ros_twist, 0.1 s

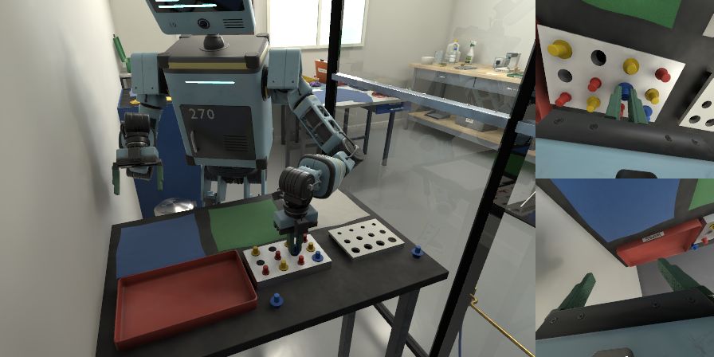R 431 -141 195, 63 22 -75, -34 94 -1, 110. L 457 325 53, -1 0 -100, -51 86 0, 13. Base. Camera 1165 374 629, -88 -15 -45, -17 99 -2

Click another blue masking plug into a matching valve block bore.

right_twist: {linear: {x: 0.000, y: 0.000, z: 0.000}, angular: {x: 0.00, y: 0.00, z: 0.00}}
right_gripper: {position: 0.110}
left_twist: {linear: {x: -0.003, y: -0.003, z: -0.020}, angular: {x: 0.00, y: 0.00, z: 0.00}}
left_gripper: {position: 0.008}
cmd_vel: {linear: {x: 0.000, y: 0.000}, angular: {z: 0.00}}
